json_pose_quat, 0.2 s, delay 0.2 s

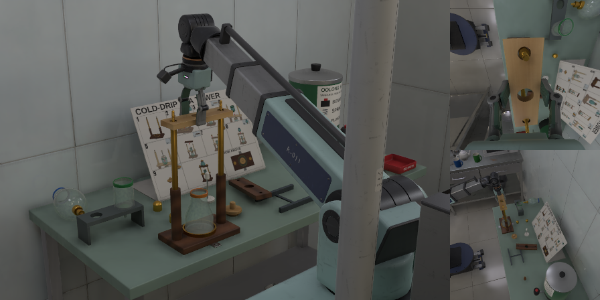R 705 -107 349, 10 0 -100, 100 2 10, 56. Base. Camera -512 799 791, 72 -60 -33, -64 -77 0
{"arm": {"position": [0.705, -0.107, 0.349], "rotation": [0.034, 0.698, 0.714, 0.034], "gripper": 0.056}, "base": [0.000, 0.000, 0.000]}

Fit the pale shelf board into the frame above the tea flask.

{"arm": {"position": [0.704, -0.107, 0.297], "rotation": [0.046, 0.698, 0.713, 0.045], "gripper": 0.046}}
